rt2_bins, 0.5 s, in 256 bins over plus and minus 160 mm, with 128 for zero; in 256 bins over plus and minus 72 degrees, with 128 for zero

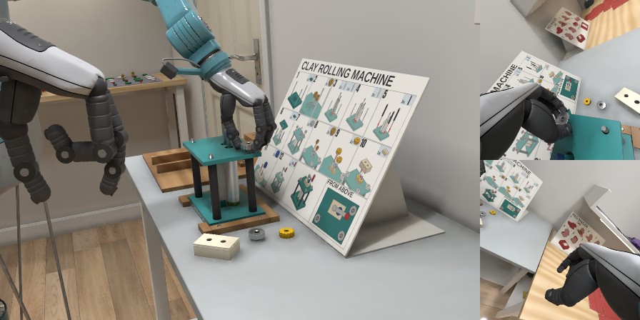R 448 -302 262, 0 0 -100, 97 26 0, 24, tips 15 19 125, 15 74 125, 6 43 74. L 493 217 149, 0 1 -100, -97 24 0, 20, tips 16 -29 124, 24 -65 125, 6 -64 125. Base. Camera 668 -664 393, -20 93 -29, 98 19 -8

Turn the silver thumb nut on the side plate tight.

0 128 128 128 128 128 128 189 128 128 128 128 128 128 128 128 128 128 129 129 128 128 96 240 128 128 128 128 128 128 128 128 128 128 128 128
